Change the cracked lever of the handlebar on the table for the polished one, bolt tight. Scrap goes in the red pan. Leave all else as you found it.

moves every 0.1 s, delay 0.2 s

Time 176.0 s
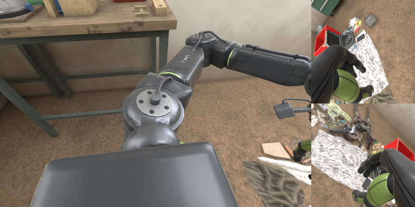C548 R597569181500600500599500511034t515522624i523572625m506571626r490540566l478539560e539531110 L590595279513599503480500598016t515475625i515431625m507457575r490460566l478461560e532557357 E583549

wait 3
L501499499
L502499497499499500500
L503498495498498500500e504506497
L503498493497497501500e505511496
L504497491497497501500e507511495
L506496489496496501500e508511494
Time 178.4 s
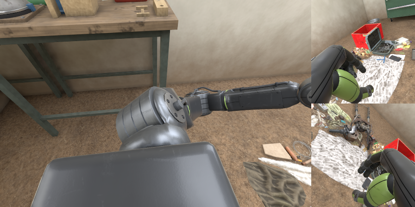C548 R597569181500600500599500511034t515522624i523572625m506571626r490540566l478539560e539531110 L608589269503582443416532543016t515475625i515431625m507457575r490460566l478461560e532604334 E583549

L504537549477469521500e466535474
L496546555478468523500e463532472
L487555559478467524500e459528471
L476564563478466525500e456525471
L464570564479465526500e454520471
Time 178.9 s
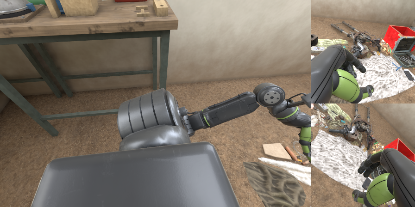C548 R597569181500600500599500511034t515522624i523572625m506571626r490540566l478539560e539531110 L610607294515556419402499481016t515475625i515431625m507457575r490460566l478461560e513622319 E583549

L450574563481464527500e452515471
L435576561482463528500e451510470
L422575558484462527500e452506471
L411571558489462528500e455502473
L405562562497462529500e464499479
